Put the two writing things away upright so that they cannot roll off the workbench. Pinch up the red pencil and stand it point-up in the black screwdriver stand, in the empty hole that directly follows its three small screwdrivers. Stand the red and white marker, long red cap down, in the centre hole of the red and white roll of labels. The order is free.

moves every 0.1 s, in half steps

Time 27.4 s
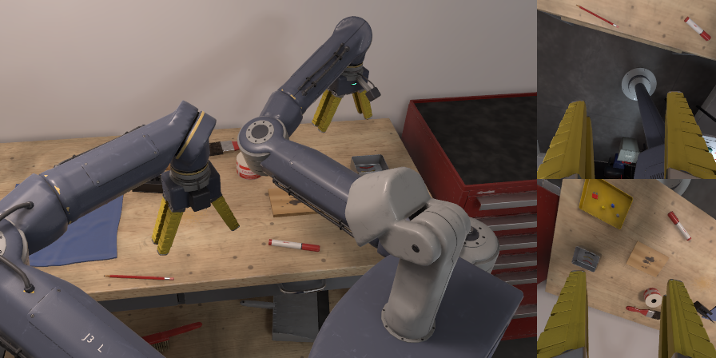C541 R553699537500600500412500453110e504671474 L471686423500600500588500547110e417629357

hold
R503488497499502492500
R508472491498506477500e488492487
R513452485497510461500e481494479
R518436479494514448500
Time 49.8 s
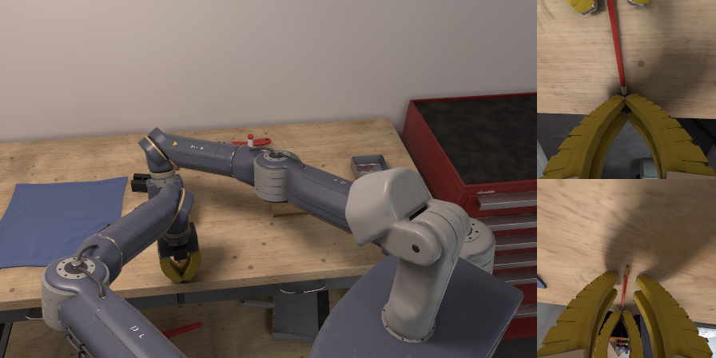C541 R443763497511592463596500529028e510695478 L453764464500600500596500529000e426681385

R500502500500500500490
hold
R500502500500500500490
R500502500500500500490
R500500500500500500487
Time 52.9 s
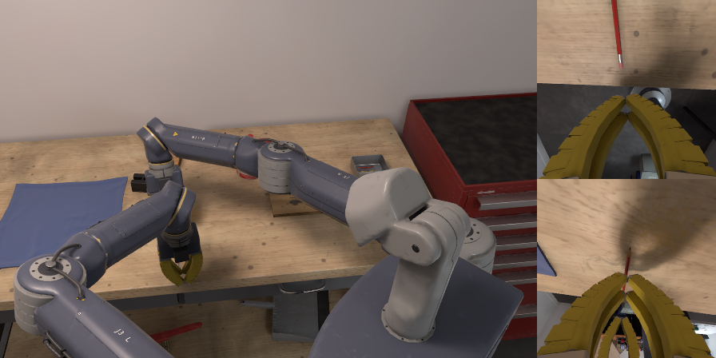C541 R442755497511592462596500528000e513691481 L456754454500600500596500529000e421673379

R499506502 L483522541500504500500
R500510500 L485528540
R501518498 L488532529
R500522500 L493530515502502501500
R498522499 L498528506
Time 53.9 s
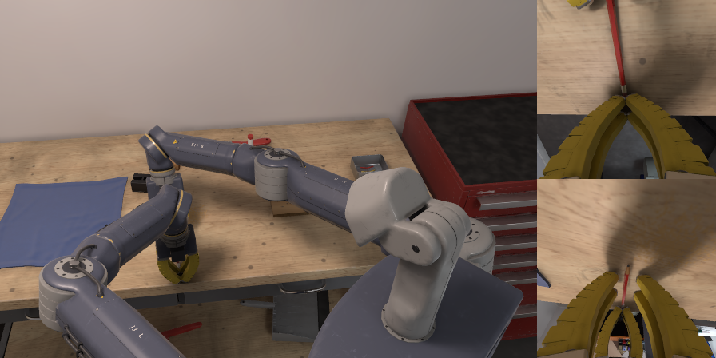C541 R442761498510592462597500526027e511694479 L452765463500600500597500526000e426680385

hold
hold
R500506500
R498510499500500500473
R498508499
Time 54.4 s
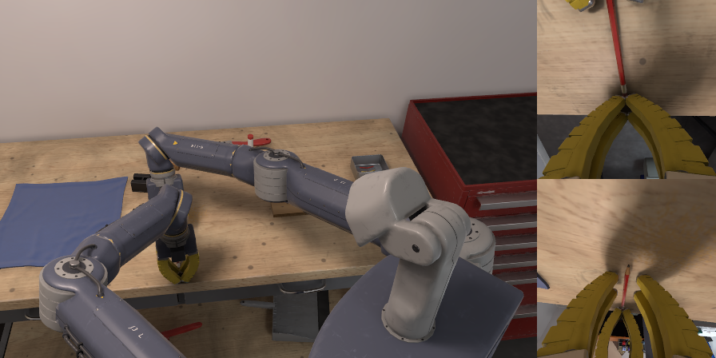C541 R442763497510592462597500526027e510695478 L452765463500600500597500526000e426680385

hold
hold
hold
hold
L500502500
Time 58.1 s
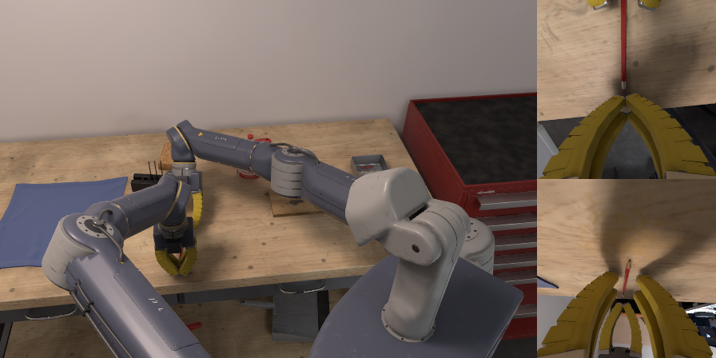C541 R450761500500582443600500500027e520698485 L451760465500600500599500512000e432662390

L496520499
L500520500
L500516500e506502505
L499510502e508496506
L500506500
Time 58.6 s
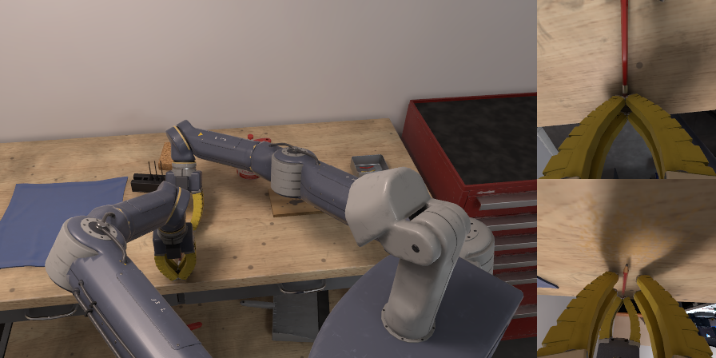C541 R450761500500582443600500500027e520698485 L450764465500600500599500513000e433664391

hold
hold
L500496500e495508496
L500490500e491508492
L498492499e491506492
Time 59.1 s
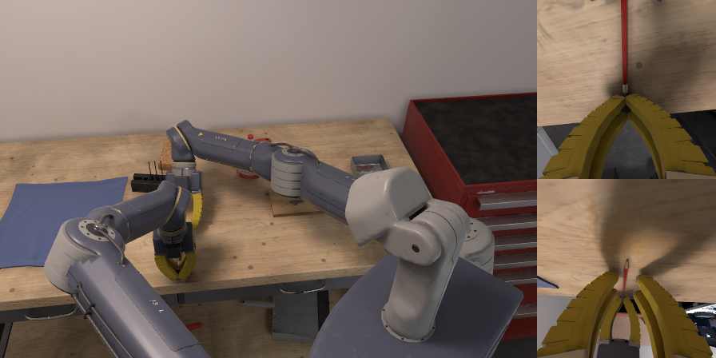C541 R450761500500582443600500500027e520698485 L450764465500600500599500512000e432665391

L500498497e494506495
L501508496e497510497
L501512498
L502510501
hold
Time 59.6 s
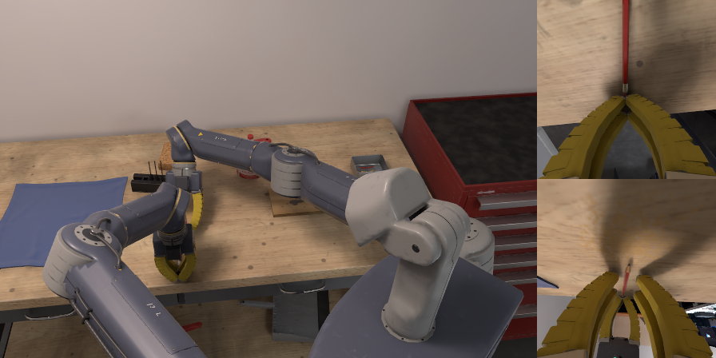C541 R450761500500582443600500500027e520698485 L450765464500600500599500513000e431666390

hold
hold
hold
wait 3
R499506502
R497510500500500500473
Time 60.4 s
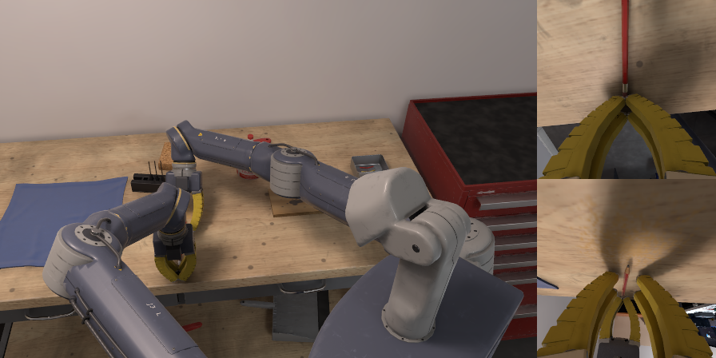C541 R450761500500582443600500500027e519698485 L450765464500600500599500513000e431667390

R498508499
R500504500
hold
hold
hold
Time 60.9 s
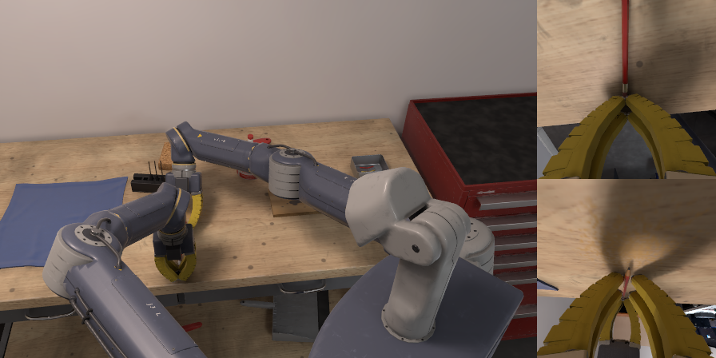C541 R450762500500582443600500500006e519698484 L450765464500600500599500513000e431667390

hold
hold
hold
hold
R498498499 L500492500
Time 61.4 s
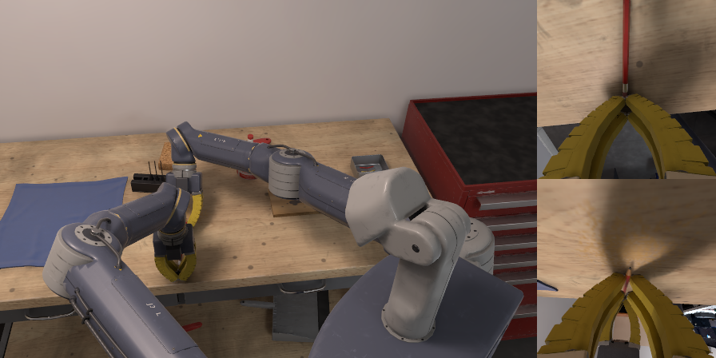C541 R450762501500582443600500500004e519698484 L450765464500600500599500513000e431667390

R498494499 L501480498
R498486499 L501470490
R500480500 L501468480
R500476500 L499468470
R501474498 L498474462
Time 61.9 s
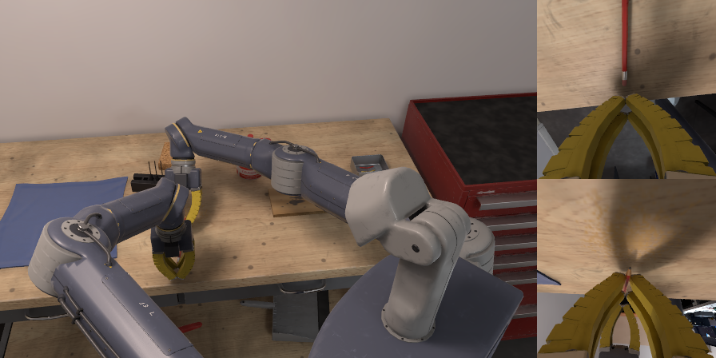C541 R450758500500582443600500500003e520697486 L451757459500600500599500512000e428660386

R500476500 L500480460
R500482500 L499484465
R500490500 L499490476
R500494500 L500496487
L501500496
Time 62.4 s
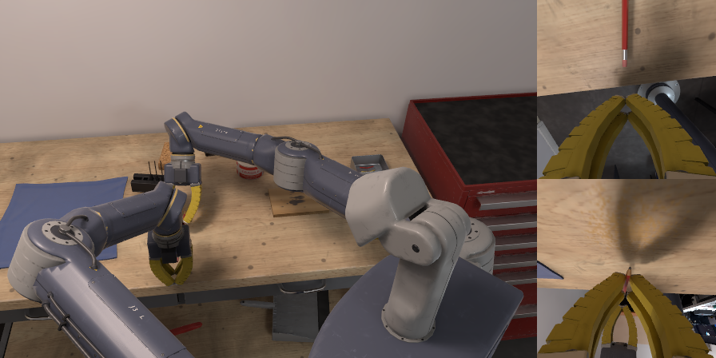C541 R450754500500582443600500500003e522695488 L451754453500600500599500512000e424655381

hold
hold
hold
R497478503510494501500 L502482486
R495452506520486501500 L502462470e490460475
R487430512533478502500 L503444450
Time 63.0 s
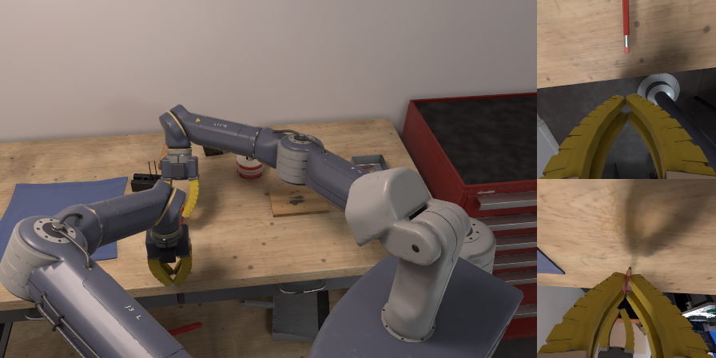C541 R449747501503587452600501507003e523691489 L451749448500600500599500513000e423651378

R476426519540472502500 L503438434
R465424523544468506500 L502438423
R458428525545468509500 L505440417
R451442527542470512500 L506444416
R444454529542470515500e482470487 L505448417
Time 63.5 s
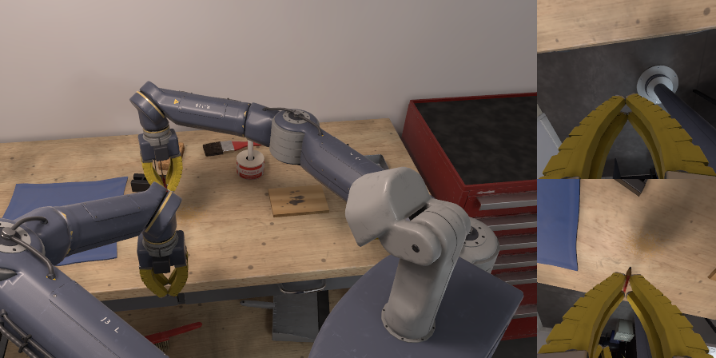C541 R440731507504599487595500532003e519675489 L452734430499600501599500512000e416636361

R440460530543470518500e487482491 L504460430
R439462535541468519500 L504470446
R441466539541468522500 L503484469
R445470543539470525500 L502492486
R453474549536470528500
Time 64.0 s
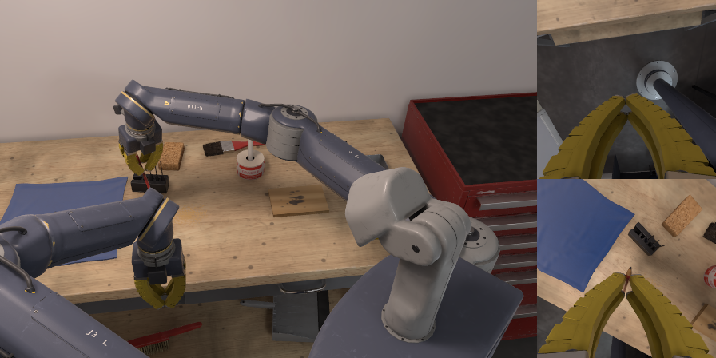C541 R423720518482595525580499560003e517671487 L453727417500600500599500513000e414630351

R462478557535468530500
R472482563532468533500
R481486568531470534500
R491492569530470536500 L500500500
R498498567529468537500
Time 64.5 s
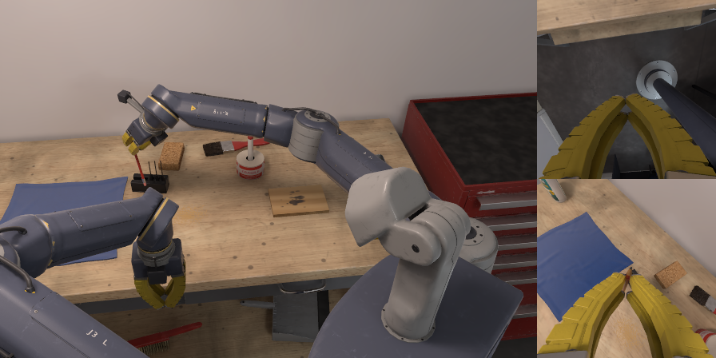C541 R417716532451578540562499578003e531680496 L453727418500600500599500512000e414630351

R503508561523472535500
R505518549517478530500
R504522532510486519500
R505520522
R504512511
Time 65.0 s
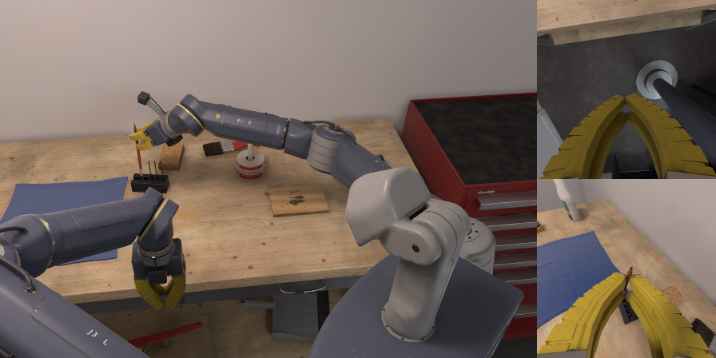C541 R417719544430560539548500588003e542692500 L453727418500600500599500512000e414630351

R502508504
hold
hold
R502500501
hold
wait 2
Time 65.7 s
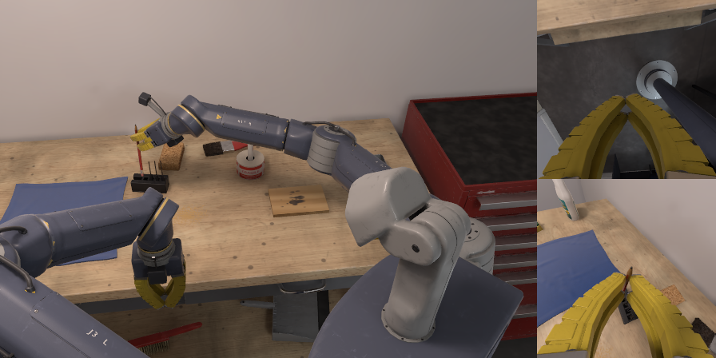C541 R418720544430560539549500587003e542693500 L453727417500600500599500512000e414630351

R500502503503500500500 L480500514504500501511
R502506504504500501500 L458498530509498502531
R502508504504500501500 L437498546514496502500
R502508507506500500500 L425498557517494501540
R502506507 L417498561519494503540
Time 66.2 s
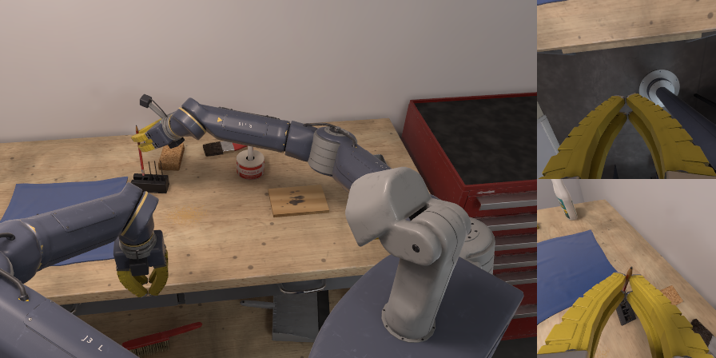C541 R418721545430558541549497587003e543694500 L441727426499600509599500515007e411633349

R500506503503500500500 L417498561519496503540
R502502501 L428498554517496504540
L440496546516496503536
L457498532512496502500
L473498519507498504500
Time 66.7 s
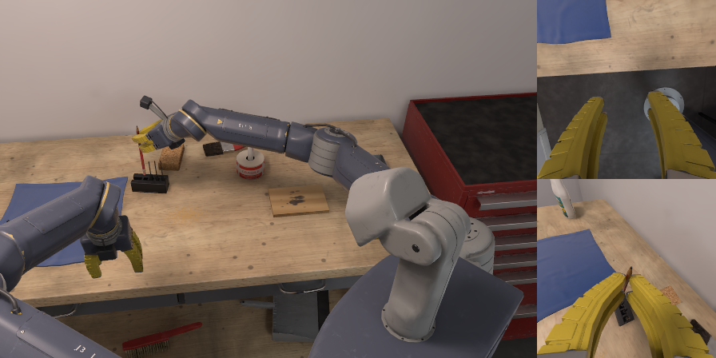C541 R418722546430558542549495587003e543694500 L423727439497597522598499519070e408639347

L488500508
L496500505502500501500
L499500502
hold
hold
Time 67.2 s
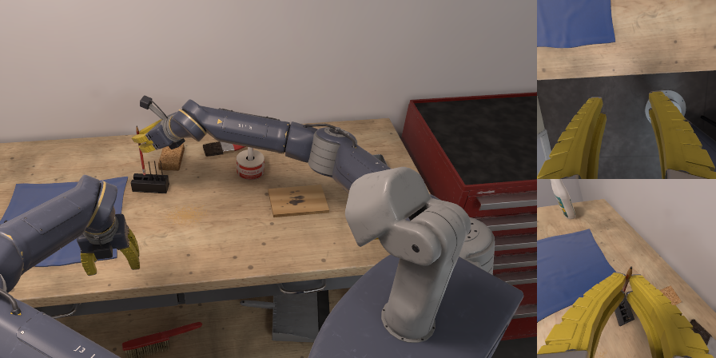C541 R418722546430558542549495587003e543694500 L422726441495597523598500519070e408639347

R503502497
R504504493
R504508493
R501512496
R500516500
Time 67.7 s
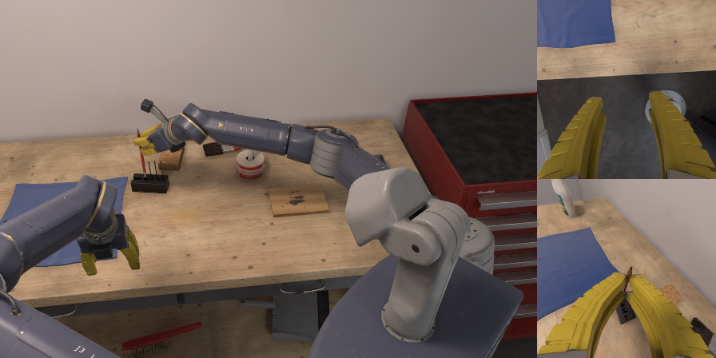C541 R419724545430558542549495587003e544695500 L422726441495597524598500519070e408639347

R500518500
R500516500
R500512500
R500506500
R500504500
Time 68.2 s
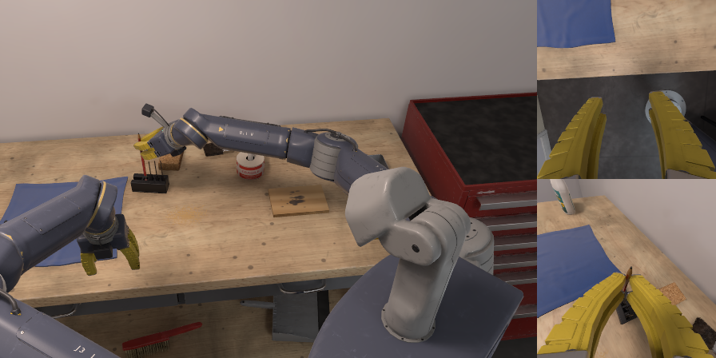C541 R419727545430558542549495587003e544697500 L422726441495597524598500519070e408639347

hold
hold
hold
R494514508492500494500
R487528515488500490500
R488526511491500492500
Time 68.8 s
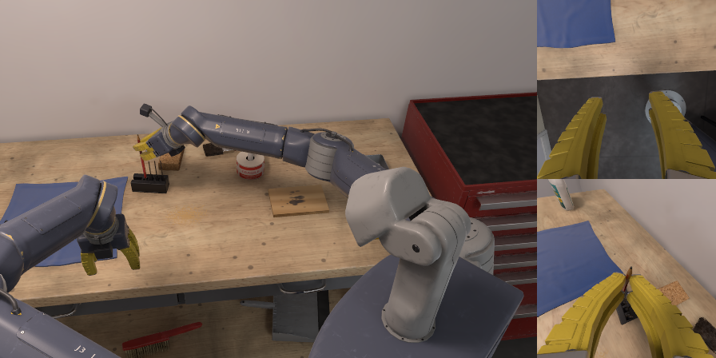C541 R418731546432562539548498588003e540696498 L422726441495597523598500519070e408639347

R497514503497500497522
hold
R500502500
hold
hold
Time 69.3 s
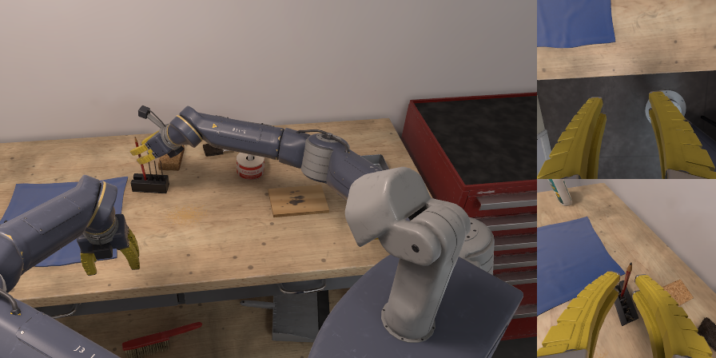C541 R417732547433564538548498588029e539697497 L422726441495597524598500519070e408639347

hold
hold
hold
R507488495
R516472490500500500503
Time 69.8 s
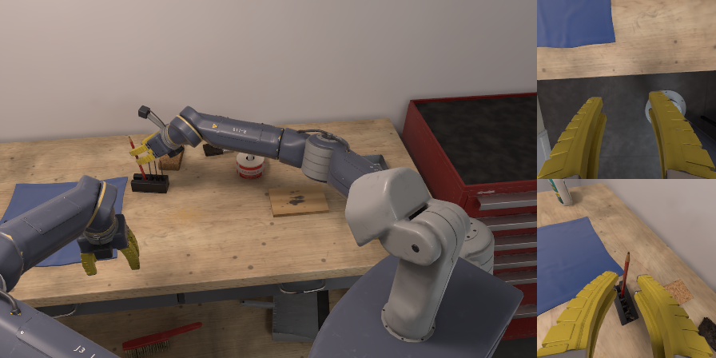C541 R417732547433564538548498588029e540696498 L422726441495597524598500519070e408639347

R527454486
R534444482500500500508
R539432478
R542422475498500499504
R542414475
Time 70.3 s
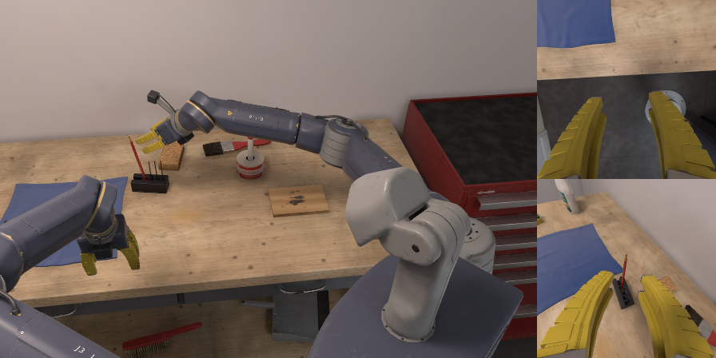C541 R427716541433563539548498587044e551689504 L422726441495597524598500519070e408639347

R538414477
R533426483
R523444488
R512468492
R505486497500500500503
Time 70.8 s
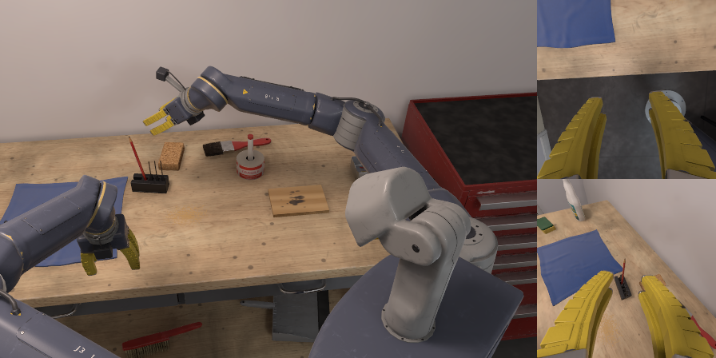C541 R434699537433564538548498587044e558680507 L422726441495597524598500519070e408639347

hold
hold
hold
hold
hold
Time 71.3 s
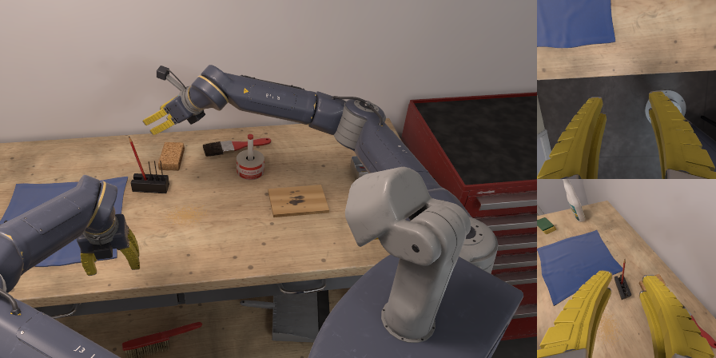C541 R434698537433564538548498587048e558679507 L422726441495597524598500519070e408639347

hold
hold
hold
hold
hold
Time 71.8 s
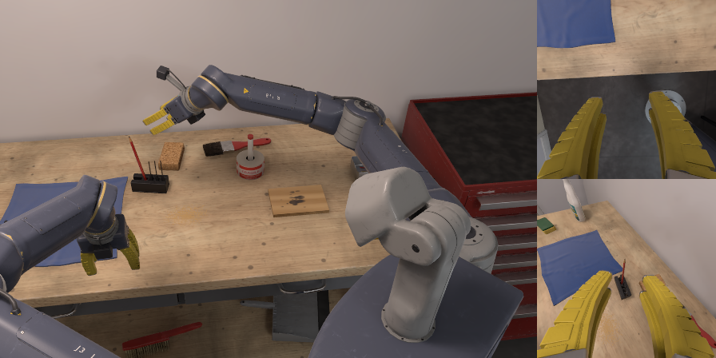C541 R434698537433564538548498587048e558679507 L422726441495597524598500519070e408639347

hold
hold
hold
hold
hold
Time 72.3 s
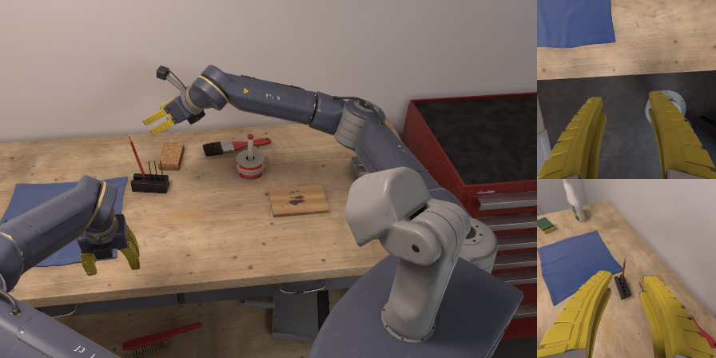C541 R434698537433564538548498587048e558679507 L422726441495597524598500519070e408639347

done
